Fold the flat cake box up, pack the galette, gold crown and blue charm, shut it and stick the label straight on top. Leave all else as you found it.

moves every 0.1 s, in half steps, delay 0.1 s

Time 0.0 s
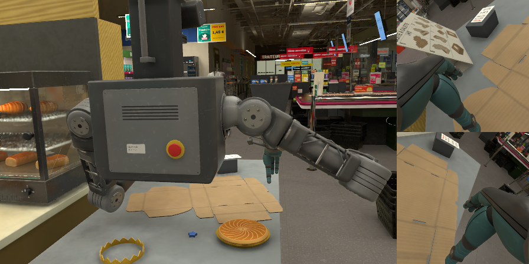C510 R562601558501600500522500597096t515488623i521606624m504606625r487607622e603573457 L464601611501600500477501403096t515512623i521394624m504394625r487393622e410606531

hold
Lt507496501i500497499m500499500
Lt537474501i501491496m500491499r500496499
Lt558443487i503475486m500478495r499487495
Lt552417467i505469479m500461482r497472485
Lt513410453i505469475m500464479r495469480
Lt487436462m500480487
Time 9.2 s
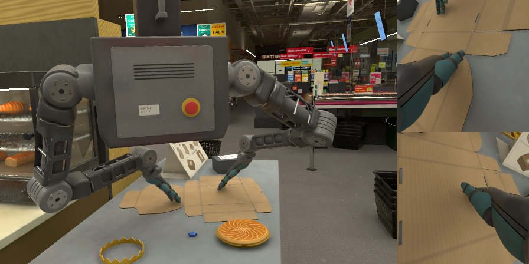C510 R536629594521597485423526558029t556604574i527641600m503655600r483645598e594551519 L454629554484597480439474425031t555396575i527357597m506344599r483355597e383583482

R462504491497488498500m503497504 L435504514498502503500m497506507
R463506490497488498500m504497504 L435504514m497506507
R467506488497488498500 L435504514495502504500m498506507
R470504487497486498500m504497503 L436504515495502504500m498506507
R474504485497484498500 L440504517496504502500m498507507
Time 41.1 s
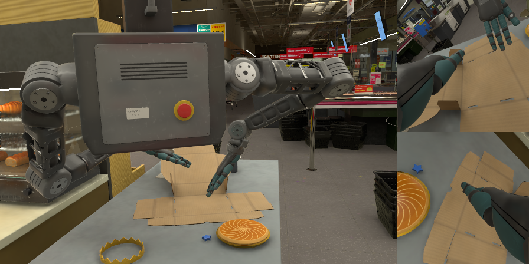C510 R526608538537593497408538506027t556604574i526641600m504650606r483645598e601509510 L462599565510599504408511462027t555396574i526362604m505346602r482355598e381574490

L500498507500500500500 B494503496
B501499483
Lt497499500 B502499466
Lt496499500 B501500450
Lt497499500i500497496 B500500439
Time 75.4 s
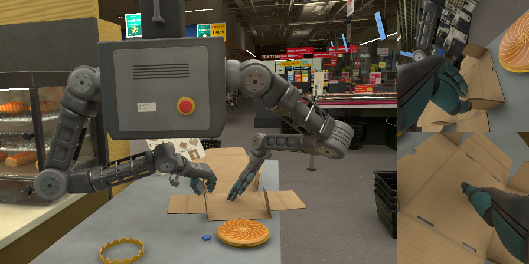C510 R551627576534594501406534499029t555604574i526641600m504656599r483645597e600557504 L499604530510587549404522481025t515473625i521433625m504433625r487433621e381581500

L498516513498528516500
Rm498488512 L499522514499524514500
Rm498488512 L501534518500516507500
L503540522
Rm498488513 L501528516
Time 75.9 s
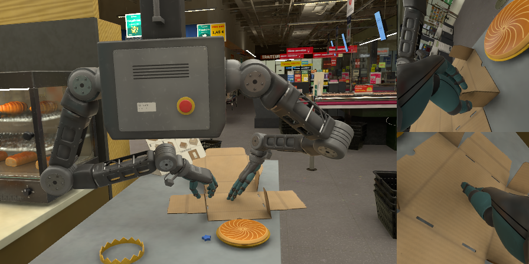C510 R551627576533594501406533499029t555604574i526641600m504655600r483645597e600557504 L499610534510587547401513498025t515473625i521433625m504433625r487433621e380581510

hold
Rm497487513 L501502498
Rm497489512
L500500500t500494500i500504500m500505500r500504500
L500506503
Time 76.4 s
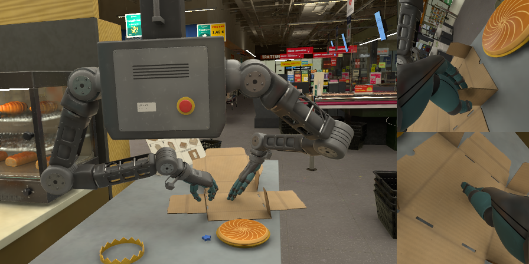C510 R551627576533594501406533499029t555604574i526641600m505655601r483645597e601557504 L499613536510588547401513498025t515473625i521433625m504433625r487433621e380581511

Rm497488512 L501512506t500494500i500505500m500506500r500504500
Rm497487512 L501514508t500494500i500505500m500506500r500504500
L501510506t500495500i500505500m500506500r500504500
Rm497489511 L500504503t500495500i500505500m500506500r500504500
Rm498487512 L502502501t500494500i500505500m500506500r500504500
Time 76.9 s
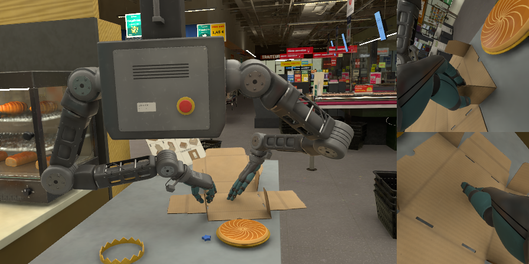C510 R551627576533594501406533499029t555604574i526641600m504654601r483645597e601557504 L499615537510588547401513498007t515464625i521441625m504442626r487440621e380581512

Lt500495500i500505500m500506500r500504500
Li500505500r500504500
Rm498487512 Li500504500m500502499r500506500
Lt501490497i500503499m500503498r500508500
Lt501483494i500505497m501504497
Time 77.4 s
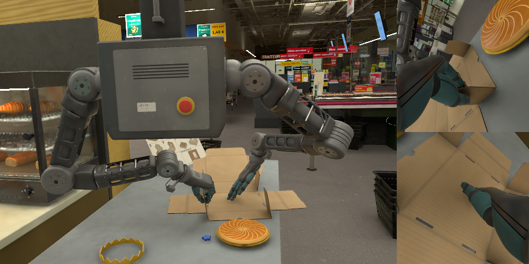C510 R551627576533594501406533499028t555604574i526641600m504653602r483645597e601557504 L499615537510588547401513498000t515462626i521447626m504447626r487447622e380581512

Rm498487512 Lt502478491i499507496m501506497r501502499
Rm499487512 Li499508496r501504498
Lt502480492
Rm499487512 L501496506493500500500r500503499
L501490518477500501500
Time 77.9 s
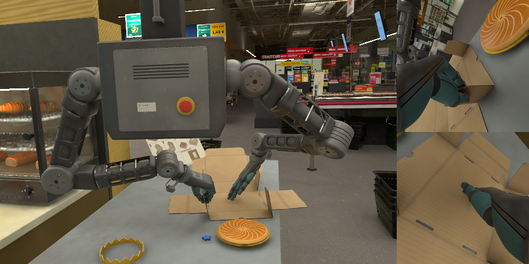C510 R551627577533594501406533499028t555604574i526641600m503652603r483645597e601557504 L499616538510588546401513498000t515460625i521446625m504447626r487448622e380581513

L503486532466498499500m500506497r501503499
L504486538461498499500
Rm500488511 L503490540461500499500
Rm502488511 L503492542461500499500
Rm503489511 L503496542461498499500
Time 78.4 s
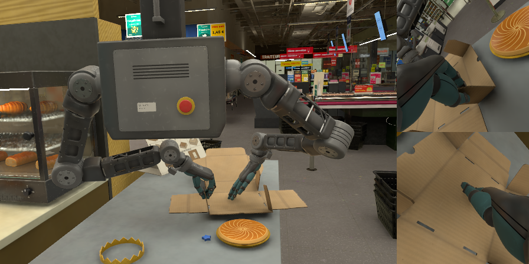C510 R551627577533594502406533500027t555604574i526641600m501651604r483645597e601556503 L500613545510598514401511494000t516460625i521447625m504447626r488448622e382579527

Rm504489511 L503500542461498499500
Rm504490510 L502506544464498498500
Rm505492509 L501512546471498499500t501480492r500505498
Rm506492508 L499518544478498499500
Rm506492508 L499524542487498500500
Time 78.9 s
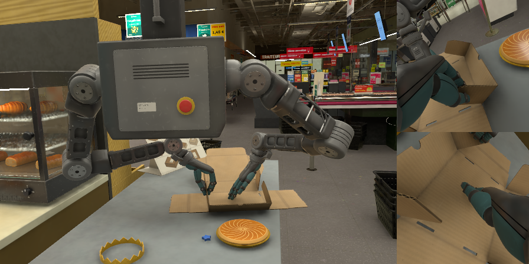C510 R551627577533594502406533500028t555604574i526641600m501652604r483645597e601556503 L501614554511599487401510491000t515460625i521447625m504447626r487447623e385576536

L497532538t501481493i500507498r501507496
Rm506492508 L496538532
Ri500500499m506492508 L497542528
Rm506492507 L496546522
Rm506492507 L498540513
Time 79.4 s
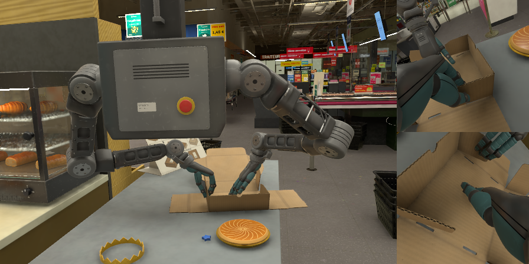C510 R552627577533594502406533501027t555604574i526639602m503652604r483645597e601556503 L501621563511598483401509490000t516459625i521447625m504446626r487447622e388575540

Ri501504495m506493507 L498526503
Rm506494506
L498510496
Rm506494506
R503504490i500503496 Lt499482493i499508497r502507496
R503486490m506494506
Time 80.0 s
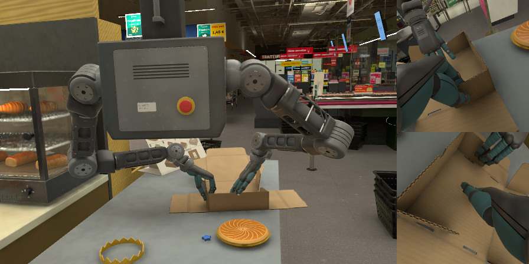C510 R552626577534594501406534501027t555604574i527641601m504652604r483645597e601556503 L501623564511598483401509490000t516459625i521446625m504446626r487447622e388575540

R516462492m506495505
R547438497499496494500
R577426500499500502500m497504496
R592432491498508509500m495506494
R595442483499514514500
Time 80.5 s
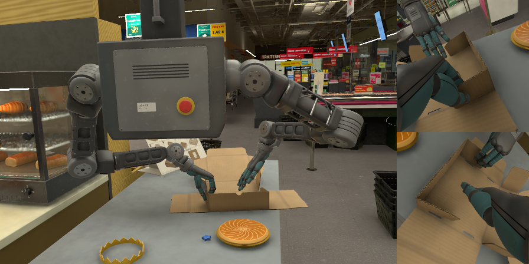C510 R565612575533594500406533501027t555604574i526641601m507650605r483645597e610543499 L501623564511598483401509490000t516459625i521446625m504446626r487447622e388575540

R599454477501518518500
R604472477500520520500
R606498481501518518500
R605518486504516518500
R607528487504516518500
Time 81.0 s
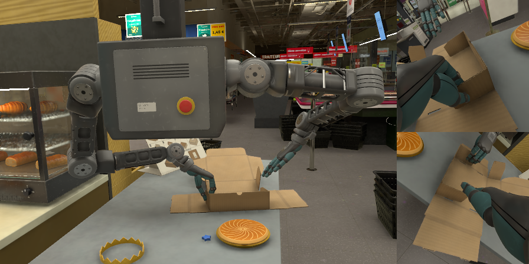C510 R592607570516599498403516517028t555604574i526641601m505653603r483645597e618511494 L501623564511598483401509490000t516459625i521446625m504447626r487448622e388575540

R608532488502516517500
R607538487504514515500
R601546488504512515500
R590560492504508515500
R575576496502504514500
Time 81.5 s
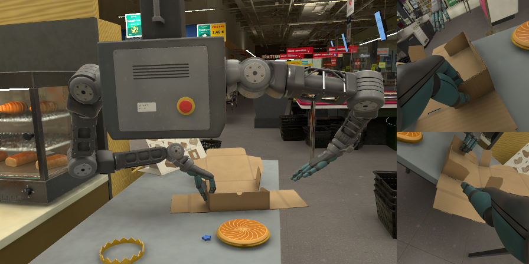C510 R619618567500600501404500529028t555604574i526641601m505653603r483645597e616527491 L501623564511598483401509490000t516459625i521446625m504447626r487448622e388575540

R560586500502500511500
R545590503502500507500
R520596503502500504500
R493588502500498503500
R466562502
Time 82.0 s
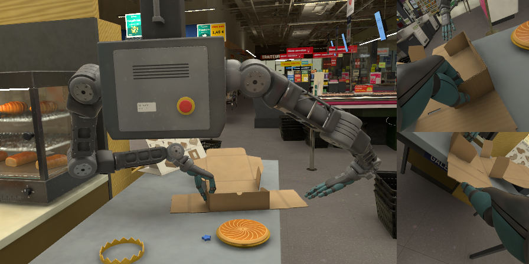C510 R628640566492600503405491530028t556604574i526641601m505653603r483645597e606549504 L501623564511598483401509490000t516459625i521446625m504447626r487448621e388575540

R456528499
R459498495
R468474499500500497500e525472453 Lt498483494r501505497
R479460502500500497500
R486454499500500497500m500501499
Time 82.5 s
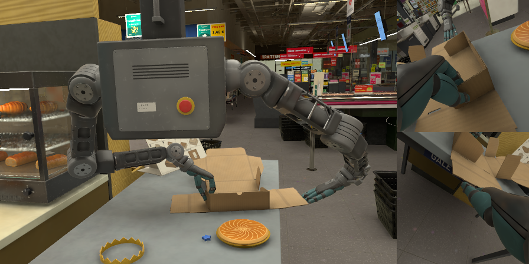C510 R619642567493600502404493529028t555604574i526641601m505653603r483645597e605551500 L501623564511598483401509490000t516459625i521446625m504447626r488448621e388575540

R484454498
R477458498
R466462499500500503500m500501498
R456462499501500508500
R444460498503500512500
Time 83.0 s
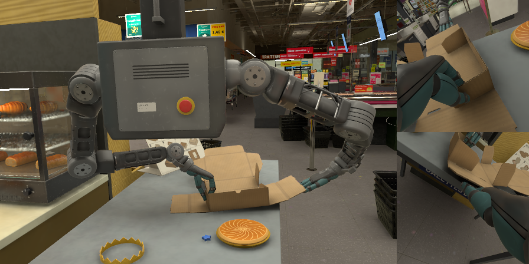C510 R612630567493600502404493529028t555604574i526641601m504653602r483645597e611540492 L501623564511598483401509490000t515459625i521447625m504447626r488448621e388575540

R438458496504500515500e513466480
R437458498504500518500m499500500e512464484
R437460498506500519500 Lt499481492i500507497r500503498
R437464498506500519500m500500501
R437472498504500518500m501500500
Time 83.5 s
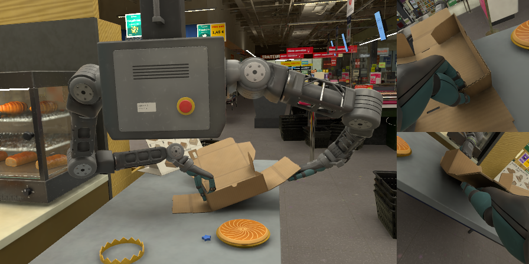C510 R593619566477597507407476528028t555604574i526641601m503653603r483645597e614531486 L501624564511598483401510490000t515460625i521447625m504447626r487448620e388576540

R438480499505500516500m502501499
R440488500505500514500 Li499505498r501503499
R442498497503500512500m502504495e494514491
R444506498503498510500i501504495m503505494e494516495
R448516499
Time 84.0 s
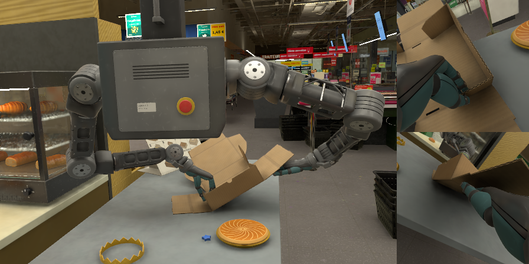C510 R577617567466594510411465528026t555604574i526640602m503649606r483645597e613533484 L501624564513598484401512490002t514463625i521447624m504445626r488447621e387576539

R454526498501498498500i502505493m503507492
R461534496498498489500i501504493m504507492
R472532497498498483500i501504494
R487518500498498489500i500500499m504506493
Lt502479493r500503499
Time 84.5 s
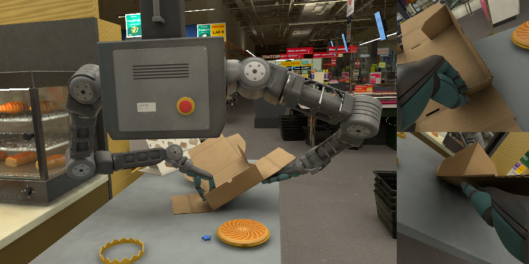C510 R569624566473596508408472528029t555604574i527642599m505654601r483645597e612537484 L501624564513598484401512490001t514462625i521447624m504445626r488447621e387576539

Ri500501498m502503496
Ri500500499m501504495
R509498502i500504495
R532498507501496498500 L501504498
R556496512m501504494
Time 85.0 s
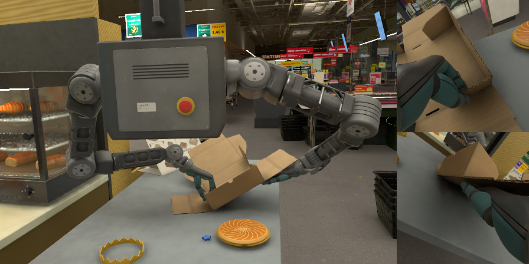C510 R572624566474596507408473528029t555604574i526640601m506655601r483645597e612537485 L501624564513598484401511490000t514461625i521447625m504445626r487447621e387576539

R565496516502496501500m500503495
R565498513502496501500e498510516
R562500511500496500500m499502497e497510520
R562500511500496500500m499502497e496512519 L498502499
R559504511498496499500m499503495
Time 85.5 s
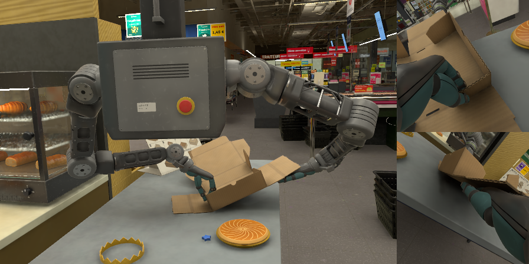C510 R587623569474596507407473525029t555604574i526641600m505654601r483645597e611539488 L501624564512598484401510490000t514460625i521446625m504446626r487448621e388576540

R556512509498498496500m499503495
R554516505499500494500m499502497
R550520503499500492500m500501498
R549520504499500492500 Lt502482493i500508497m501507497r501502499
R549520504499500492500m500501498
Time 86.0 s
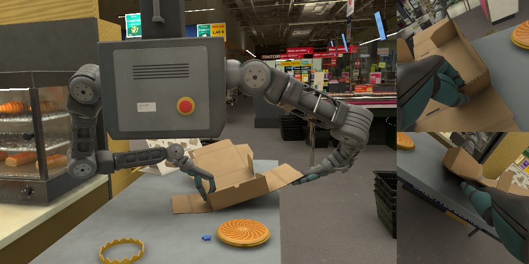C510 R604628571478597506406477524028t555604574i526641600m505653603r483645597e609544494 L501624564511598483401509490000t515459625i521445625m504447626r488449620e388576540

R548522503498500493500m500501498
R542524504498500493500i501503496m500501498
R535528503497500490500m500502497
R529530501498500489500
R526532502497500490500
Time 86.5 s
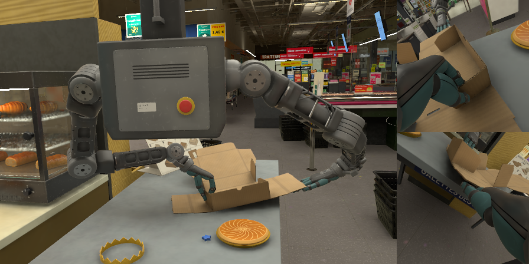C510 R614634572484599504404484524027t555604574i527641600m505651605r483645597e607548500 L501623564511598483401509490000t516459625i522445625m505447626r488449620e388576540

R523532502499500492500
R519532502499500492500
R513534500 Li499510496r499499501
R507534500498500496500
R502528501
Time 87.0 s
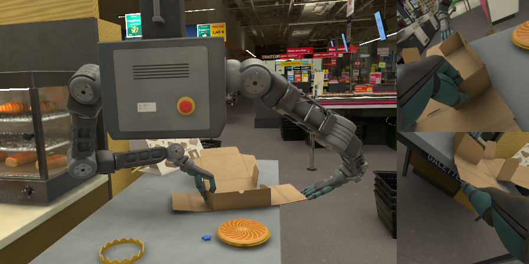C510 R619642572490599502404490524027t555604574i527641600m505651605r483645597e603552507 L501623564511598484401509490000t516458624i522444625m505447626r488449620e388576540

R501516498500500497500
Ri500502497
R501500498
hold
Lt500490497i499507498m500504498r500501500
R500500503i500503496 Lt500498500i500501500m500501500r500501500
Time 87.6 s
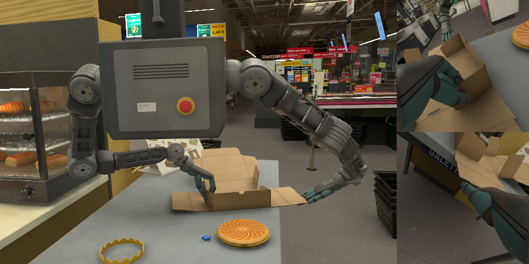C510 R619645572492600502403491524027t555604574i527640601m505651605r483645597e601554510 L501623564511598484401509490000t516458624i522444625m505447626r487449621e388576540

R499500504500498500500 L500510497503500502500t500502500i500498500m500498500r500498500
R499500504 L504514495514500508500t500504500i500496500m500496500r500495500
R502502504 L508516493522498511500t499509499i500492500m500493499r500490500
R501500506 L512512494517498510500t499522499i500480500m500482500r500479501
R500500507500498500500 L511508498511500508500t499528500i499480500m500479500r500474501
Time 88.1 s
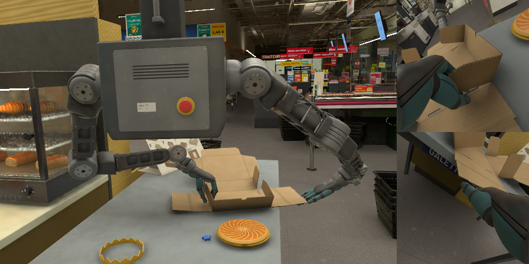C510 R620645573492600502403491523027t555604574i526641601m505651605r483645597e601554512 L502626564506600494401505490010t516464624i522438626m505442625r487442621e389577539

R500500507 L510506500508500509500t500522500i499482500
R500500507 L507504500508500509500m500487500r500489500
R499500504 L507502500504500508500r500495500
R500502503500498500500 L507498500500500507500t500501500
R501502506 L507498500500500507500
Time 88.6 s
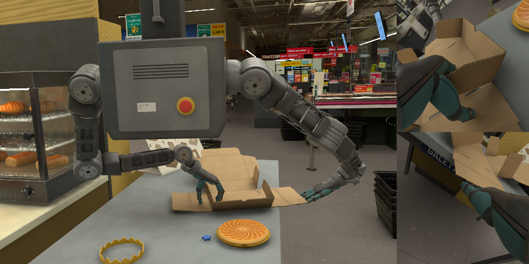C510 R620645575492600502403491522027t555604574i526641601m505651605r483645597e600554514 L504627564498600500401498490057t515490624i521417626m504418626r487418622e394578539

R500500507 L507498500500500507500
R499500504 L507500500498500509500
R499500504 L507500500498500509500
R501500506500498500500 L507498500500500507500
R501500506 L506498502500500507500
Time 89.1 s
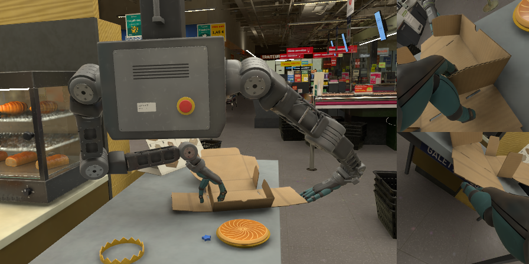C510 R620646576491600502403491521027t555604574i526641601m505651605r483645597e599555518 L506626564490600499401490490057t515490624i521417626m504417626r487417622e399578542

L506498502500500507500
L507502500498500506500
R500500500 L506510499
L502516501
L500510500
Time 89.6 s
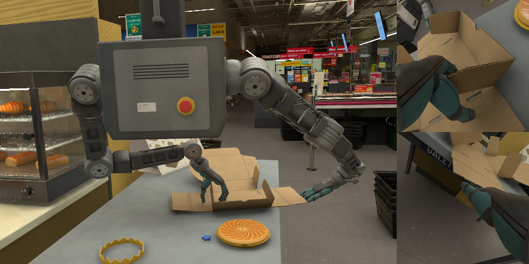C510 R620646576491600502403491521027t555604574i526641601m505651605r483645597e598555518 L507627564486599498401486490057t515490624i521417626m504418626r487417622e402578543

Li500499500m499499500
hold
hold
R500482493501500498500 L497510500i500498500m500498500
R500466487500500497500 L497514500
R500458483e536472445 Li500497500
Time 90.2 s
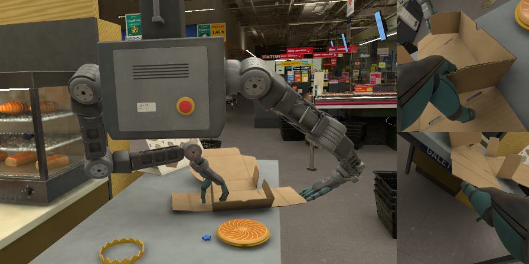C510 R620643576492600502403492521027t555604574i526641601m505651605r483645597e600554516 L508628564487599498401487490056t515490624i521419625m504418625r487417622e402578543

R491458488498500499500 Li500496500m500498500
R486458492500500497500i501503495 L494512498i500495500m500497500
R481460496i502504494
R476460495500500503500i502504494 Li499494500
R471462496501500506500i502504493
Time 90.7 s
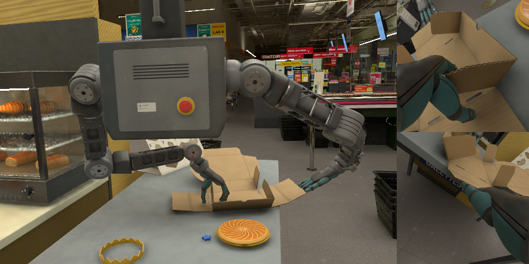C510 R617632574495600501402495521027t555604574i526641601m505651605r483645597e608546503 L508628564488599498401488490056t515490624i521419625m504417625r487417622e402578543

R465464494501500508500i502504493
R464468495503500510500i501504493 Li499494501
R474480498501500508500i501504492
Ri501504492 Li500493501m500498501
Ri501504492 Lm500498501
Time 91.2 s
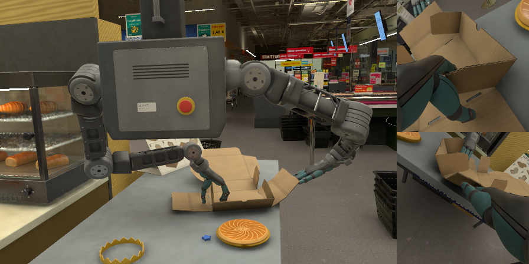C510 R609625573488599502403488521028t556604574i527643598m505651605r483645597e611541496 L508628564488599498401488490057t515490624i521419625m504416625r487417622e402578543

Ri501502494 Li500492500
Ri500502495 Li500492500
R498498499i500502497
R479490495502500504500i500502498 Li500491500m499500501
R454478491504500511500i500502500
